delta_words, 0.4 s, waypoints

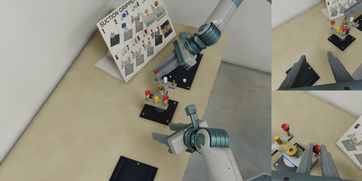R 94 1048 1032, -71 69 -11, -15 0 99, 20. L 97 969 688, -41 68 61, 83 0 56, 58. Base. Camera 2062, 0 75 67, 100 -1 0

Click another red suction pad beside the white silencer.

R down 16 tipaway 0 close 20 L right 0 B500500500
